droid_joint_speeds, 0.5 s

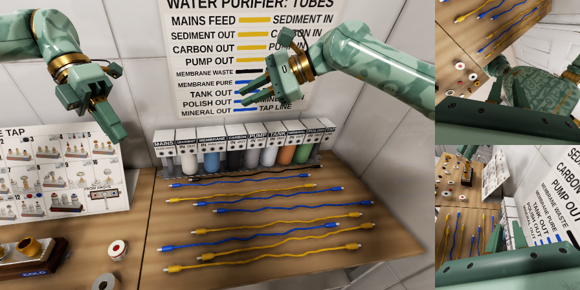R joints 99 45 -75 88 134 -66 130, 596 -113 371, 28 77 -57, 87 5 50, 22. L joints 126 36 -116 76 -65 115 -42, 478 164 354, -45 -47 -76, -46 -61 65, 22. Torso joints 304. Base. Head -5 39. Camera 165 -7 571, 77 -6 -63, -8 -100 0

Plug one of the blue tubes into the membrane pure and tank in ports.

[0.25, 0.22, -0.31, 0.33, -0.07, -0.47, 0.51, 0.80, 0.10, -0.18, -0.15, 0.02, -0.26, 0.04, -0.35, 0.80, 0.001, 0.000, 0.000, 0.000, 0.00, 0.00]
